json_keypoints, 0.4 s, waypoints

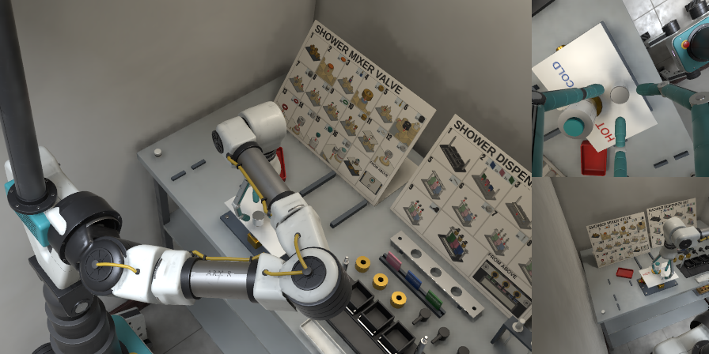R 424 -185 141, 0 0 -100, -46 89 0, 49, tips 0 -31 199, 27 15 200, -27 16 200. Camera -202 -833 1417, 43 44 -79, 75 -66 4
{"arm": {"points": [424.1, -185.2, 261.1, 439.7, -216.0, 141.1, 408.2, -154.5, 141.1], "thumb": [0.0, -31.0, 199.4], "index": [26.7, 15.4, 199.7], "middle": [-26.8, 15.5, 199.7]}}

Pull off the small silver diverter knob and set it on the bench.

{"arm": {"points": [423.5, -188.3, 233.4, 439.4, -219.5, 113.4, 407.6, -157.5, 113.3], "thumb": [0.0, -30.7, 199.5], "index": [27.1, 15.5, 199.8], "middle": [-26.6, 15.4, 199.8]}}
